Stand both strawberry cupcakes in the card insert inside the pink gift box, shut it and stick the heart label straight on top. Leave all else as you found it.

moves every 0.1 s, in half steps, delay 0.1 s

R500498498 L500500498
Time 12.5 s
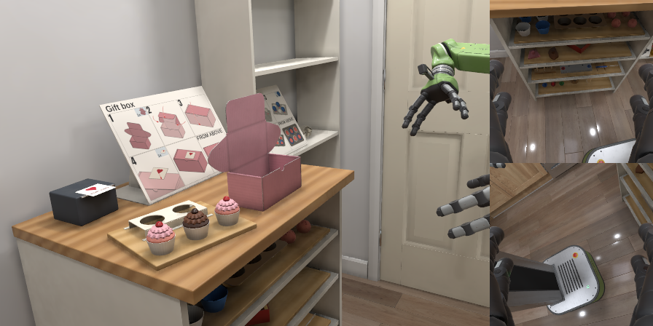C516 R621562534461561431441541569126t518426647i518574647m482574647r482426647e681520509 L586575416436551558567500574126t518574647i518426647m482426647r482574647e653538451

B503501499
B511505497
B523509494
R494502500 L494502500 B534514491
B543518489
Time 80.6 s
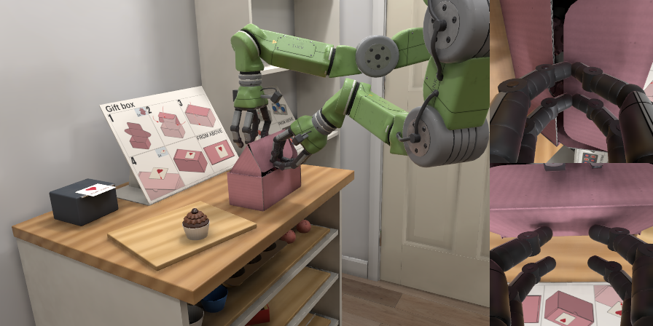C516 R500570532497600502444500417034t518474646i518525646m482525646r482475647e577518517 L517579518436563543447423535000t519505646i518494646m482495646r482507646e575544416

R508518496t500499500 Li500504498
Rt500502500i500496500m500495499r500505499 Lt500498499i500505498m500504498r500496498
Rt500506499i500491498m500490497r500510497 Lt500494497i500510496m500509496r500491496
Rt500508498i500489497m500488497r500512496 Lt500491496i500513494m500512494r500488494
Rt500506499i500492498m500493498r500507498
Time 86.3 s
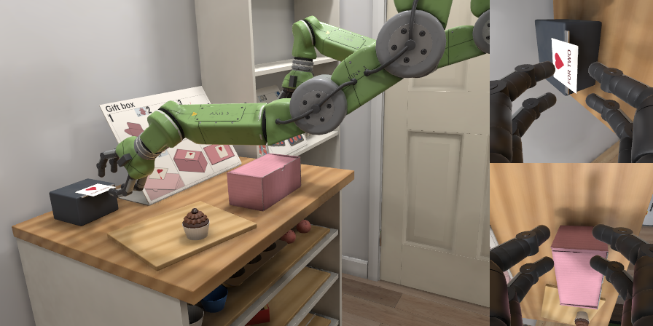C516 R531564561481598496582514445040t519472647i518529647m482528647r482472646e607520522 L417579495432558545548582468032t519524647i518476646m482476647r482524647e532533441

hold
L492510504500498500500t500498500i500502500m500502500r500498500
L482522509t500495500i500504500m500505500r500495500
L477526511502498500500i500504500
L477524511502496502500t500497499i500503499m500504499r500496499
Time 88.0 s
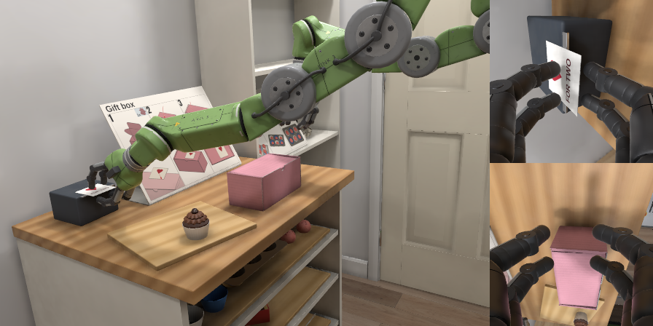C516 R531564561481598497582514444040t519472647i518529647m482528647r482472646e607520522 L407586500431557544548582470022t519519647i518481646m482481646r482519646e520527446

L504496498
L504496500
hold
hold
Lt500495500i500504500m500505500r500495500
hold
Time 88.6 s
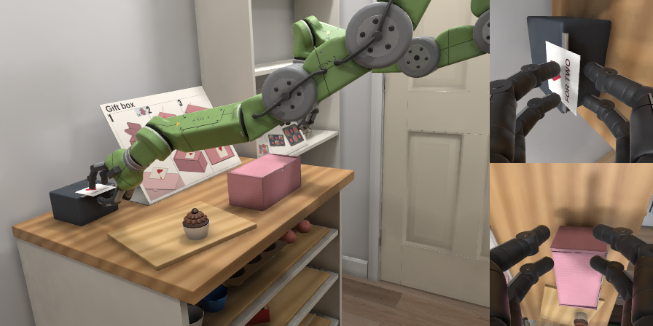C516 R531564561481598497582514444040t519472647i518529647m482528647r482472646e607520522 L408586500431557544548582470021t519519647i518481646m482481646r482519646e521527446

Lt500495500i500505500
Lt500495500i500505500m500505500r500495500
Lt500495500i500505500m500505500r500495500
Lt500495500i500505500m500505500r500495500
Lt500495500i500505500m500505500r500495500
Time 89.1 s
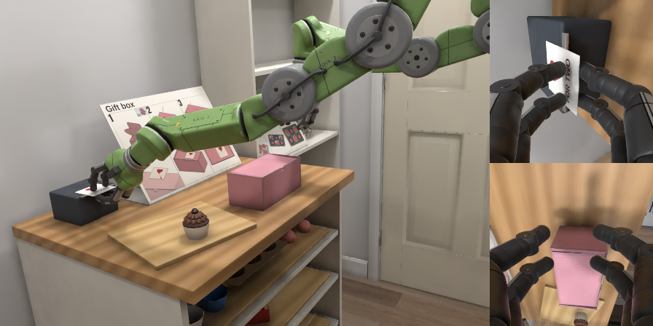C516 R531564561481598497582514444040t519472647i518529647m482528647r482472646e607520522 L408586500431557544548582470006t519510647i518488647m482489647r482512647e521527446

Lt500495500i500505500m500505500r500495500
Lt500496500i500505500m500505500r500495500
Lt500498499i500503499m500503499r500497499
Lt500494496i500509495m500509495r500491495
Lt500490494i500515491m500515491r500486492
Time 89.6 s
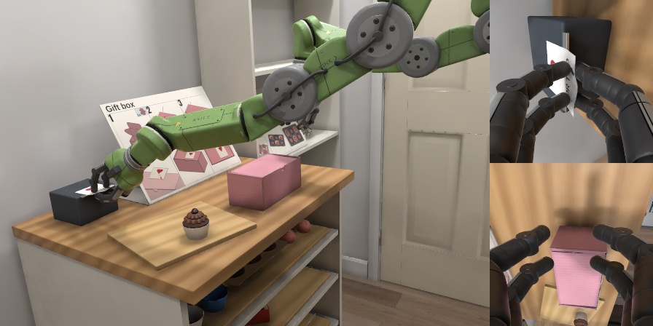C516 R531564561481598497582514444040t519472647i518529647m482528647r482472646e607520522 L408586500430557544548582470000t519506647i518492647m482492647r482508647e521527446

L500496500t500489494i500516491m500517491r500485492
L500488500498500498500t500491496
L498480502498500496500r500487494
L496476504496500496500i500515493m500515493
L494470506496500496500
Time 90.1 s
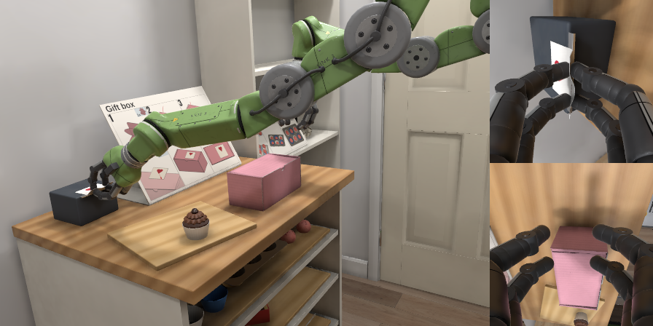C516 R531564561481598497582514444040t519472647i518529647m482528647r482472646e607520522 L407585500432559544550581469000t519505646i518493646m482494646r482506645e520526447

L492462508496500496500
L488456509496500494500
L488454507496500494500
L492458506496500494500
L496452504496500494500
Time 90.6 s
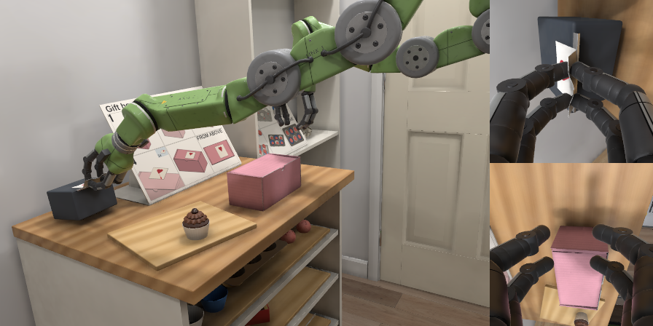C516 R530564561481598497582514444040t519472647i518529647m482528647r482472646e607520522 L403579502436565541555576465000t519506646i518494646m482495646r482507646e515520449

L498446502494500492500
L502442500494500492500t500488494i500512494m500512494r500484492
L504448500496500496500i500513493m500513493
L512480497496500496500
L504506500
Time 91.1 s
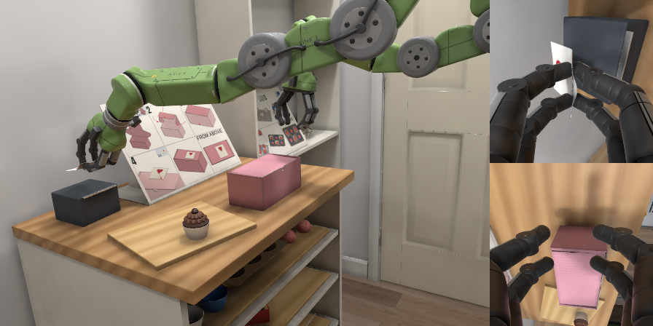C516 R531564560481598497582514444040t519472647i518529647m482528647r482472646e607520522 L402569503440570538559571462000t519506646i518495645m482496645r482507646e511513451

hold
hold
hold
hold
L508494496
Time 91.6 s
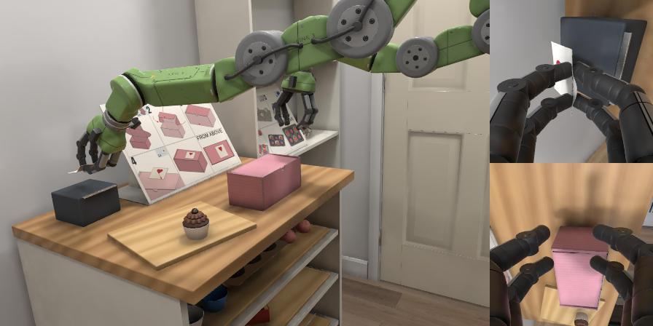C516 R530564561481598497582514444040t519472647i518529647m482528647r482472646e607520522 L402570504441571538560570462000t519506646i518495645m482496645r482507646e510512452

L508492496
hold
hold
R500500500
hold
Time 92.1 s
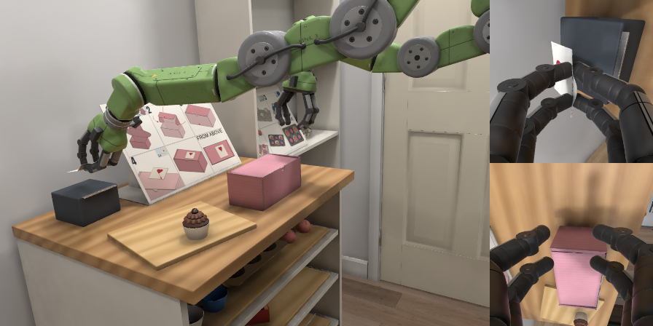C516 R531564561481598497582514444040t519472647i518529647m482528647r482472646e607520522 L402570503440571538560571462000t519506646i518495645m482496645r482507646e511512451

L508498496
L529496483496500494500
L554496467493502488500
L582494454491502484500
L605496449489502479500
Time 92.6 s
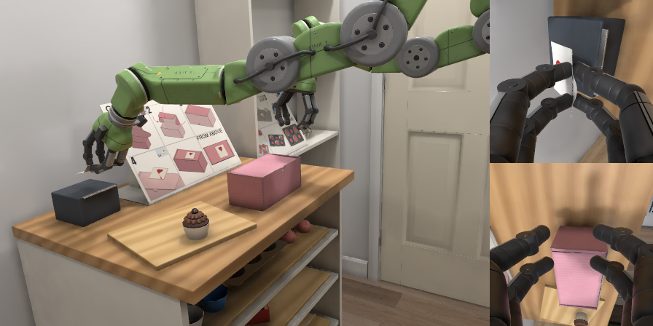C516 R531564561481598497582514444040t519472647i518529647m482528647r482472646e607520522 L409570499445575536563566459000t519506646i518495645m482496645r482507646e515515449

L620496462489502481500
L625496482491502488500
L630498507
L629498527
L630498539502502500500
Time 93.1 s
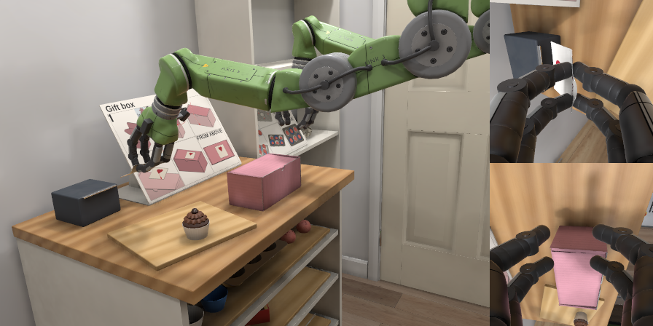C516 R531564561481598497582514444040t519472647i518529647m482528647r482472646e606520522 L440569493453583531569556454000t519506646i518495645m482496645r482507646e537523442

L628498543504502502500
L628498545504500504500
L626498544504500504500
L626498546504500504500t500490495i500514493m500514493r500486493
L626500548504502504500
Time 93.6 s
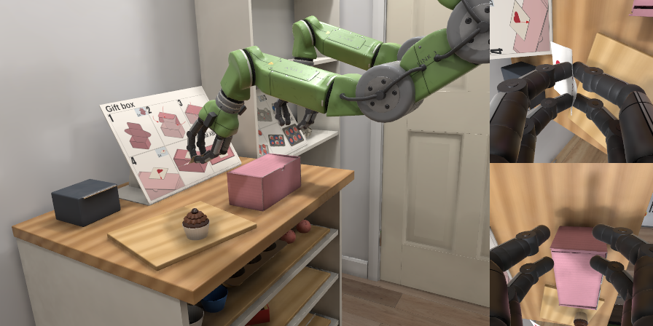C516 R531564561481598497582514444040t519472647i518529647m482528647r482472646e606520523 L472568504450580533567560455000t519506646i518495645m482496645r482507646e561528436

L621502554506502506500
L617504562506500508500
L609504568508500508500
L597504565508502508500
L575504554508502506500
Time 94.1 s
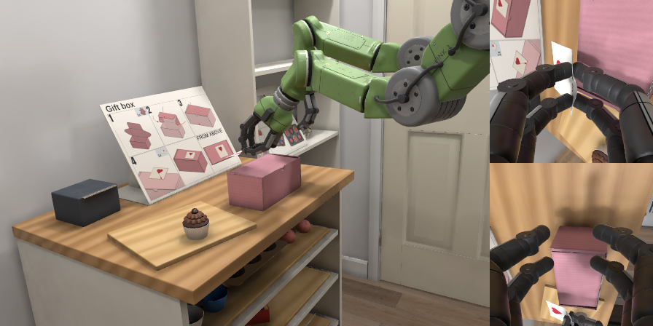C516 R531564561481598497582514444040t519472647i518529647m482528647r482472646e606520523 L501569519445575537562566458000t519506646i518495645m482496645r482507646e572530428

L552504537506500506500
L529502519
hold
hold
hold
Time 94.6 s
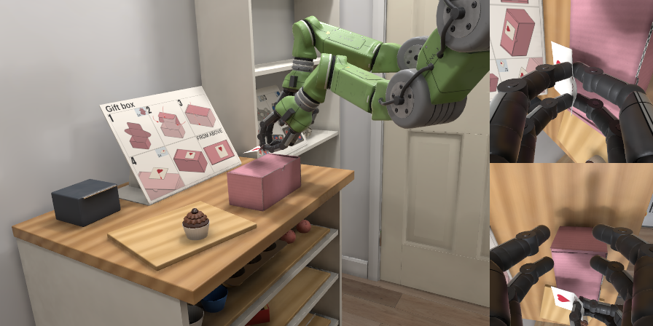C516 R531564561481598497582514444040t519472647i518529647m482528647r482472646e606520523 L511570526442572539560570460000t519506646i518495645m482496645r482507646e572531429

hold
hold
L498500500
L496502500
hold
hold
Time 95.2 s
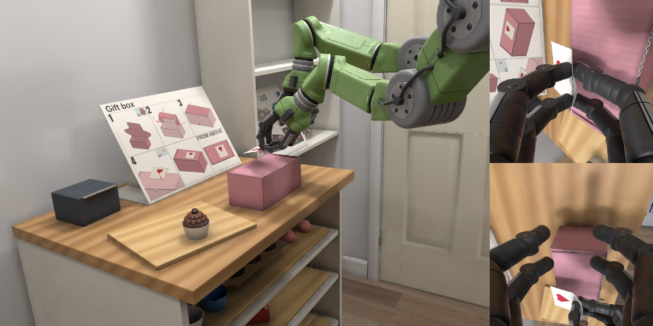C516 R531564561481598497582514444040t519472647i518529647m482528647r482472646e606520523 L510570526442572539560570460000t519506646i518495645m482496645r482507646e572531429

hold
L504514496496502496500
L504530496493502490500
L502530498485500479500
L500520500478500467500
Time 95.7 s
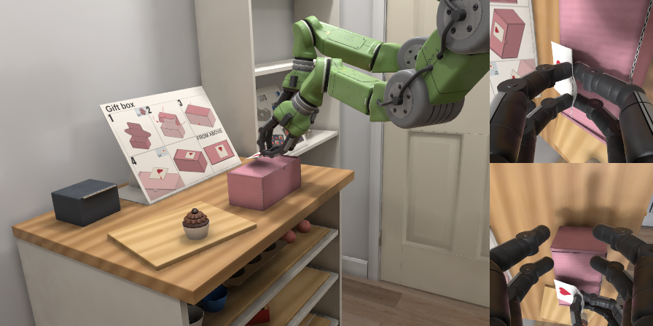C516 R531564561481598497582514444040t519472647i518529647m482528647r482472646e606520523 L510574525446576537563565457000t519506646i518495645m482496645r482507646e572531430

L500512502474500459500
L498510502470500454500
L496508502470500454500
L496506502470500454500
L496506500470500454500
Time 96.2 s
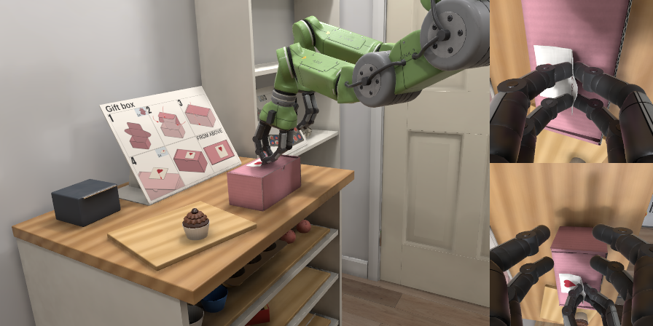C516 R531564561481598497582514444040t519472647i518529647m482528647r482472646e606520523 L510579525478596515580526446000t519506646i518495645m482496645r482507646e563524447

L496506500472500457500
L496504500478500465500
L498504500483500475500
L500508498
L504512496496500496500
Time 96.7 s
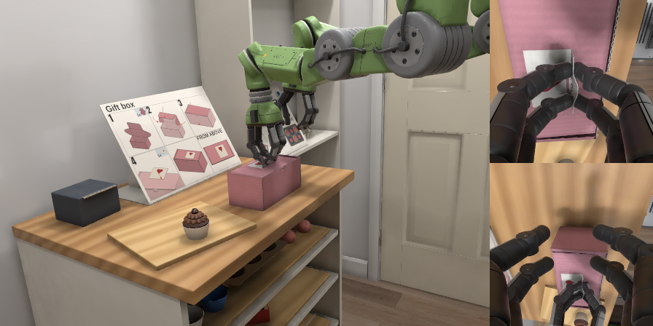C516 R531564561481598497582514444040t519472647i518529647m482528647r482472646e606520522 L510580526508599494582490444000t519506646i518495645m482496645r482507646e548513464

L504516496
L504518496500500500500
hold
hold
Lt500504499i500498502m500497502r500503500
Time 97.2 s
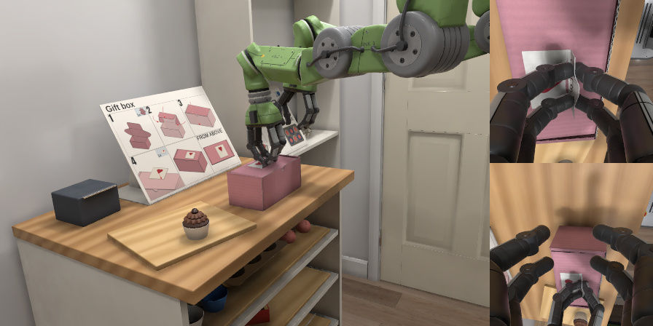C516 R531564561481598497582514444040t519472647i518529647m482528647r482472646e606520522 L510580526509599495582490444000t519506646i518496645m482496645r482507646e547512465

Li500497502m500495502
Lt500507501i500496502r500504500
Lt500511503i500496501m500495502r500506502
Lt500513504i500498501m500497502r500507503
Lt500513503i500499500m500499501r500507502
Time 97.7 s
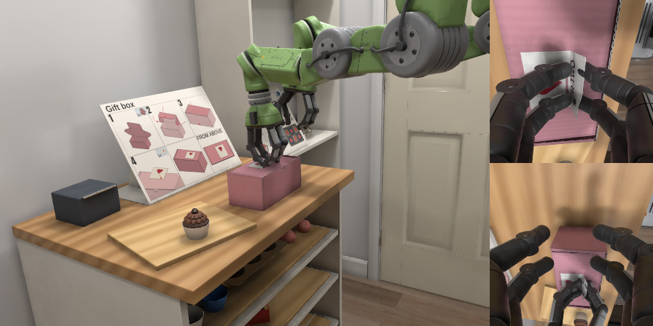C516 R531564561481598497582514444040t519472647i518529647m482528647r482472646e606520523 L510581526509599494582489444006t519515647i518493646m482493646r482511645e547513465

Lt500513503i500499501m500500501r500507502
L504510496t500511502m500501501r500507502
hold
Lt500503498i500498501m500497501r500505500
Lt500503498i500496502m500495502
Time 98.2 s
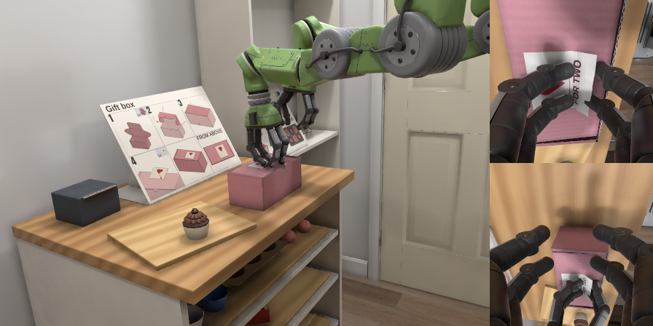C516 R531564561481598497582514444040t519472647i518529647m482528647r482472646e606520522 L510581526509599494582489444018t519530650i518496645m482496645r482521648e547513465

Lt500504498i500495502m500493502r500503499
Lt500508500i500494503m500493503r500504500
Lt500505499r500504500
Lt500508500r500507502
Lt500508499r500507501
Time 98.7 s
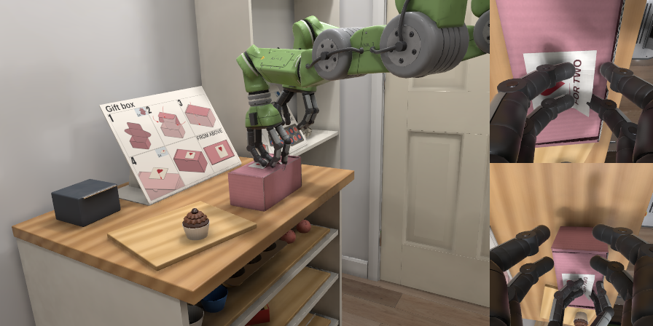C516 R531564561481598497582514444040t519472647i518529647m482528647r482472646e606520522 L510581526509599494582489444024t519536648i518496645m482496645r482522647e547513465

Lt500509499r500507501
Lt500508499r500507501
Lt500506499i500494503r500507501
Lr500507501
hold
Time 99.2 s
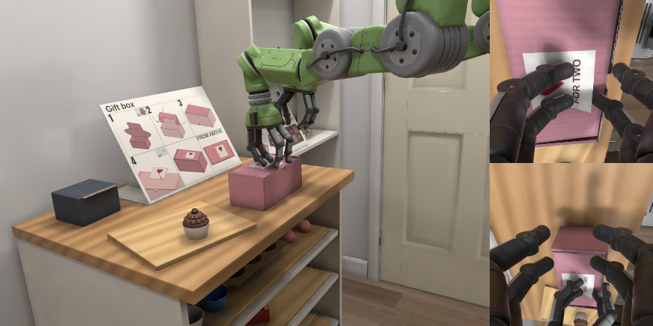C516 R531564561481598497582514444040t519472647i518529647m482528647r482472646e606520522 L510581526509599494582489444037t519548647i518495645m482496645r482531649e547513465

hold
hold
Li500498502m500497502r500503499
Li500497502
Li500496502m500496502r500503499
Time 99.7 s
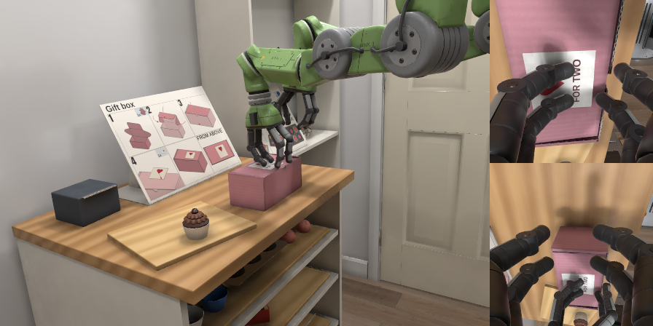C516 R531564561481598497582514444040t519472647i518529647m482528647r482472646e606520522 L510581526509599494582489444037t519549647i518495645m482496645r482536649e547513465

Li500494502m500495502r500504499
Li500493503m500493503r500504499
Lr500504499
Lr500505499
hold
hold
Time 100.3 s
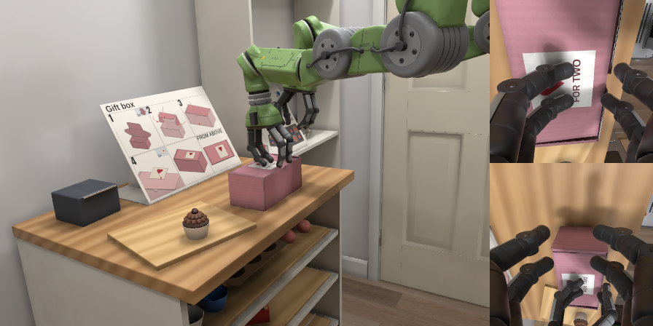C516 R531564561481598497582514444040t519472647i518529647m482528647r482472646e606520522 L510581526509599494582489444038t519549647i518495645m482496645r482542648e547513465

L502494498t500496500i500483501m500482501r500497499
L502480496t500491500r500491499
L498480498504500504500t500487500i500486501r500489500
L496492496506500508500t500488500r500488500
L496500494505500510500t500488500r500488500
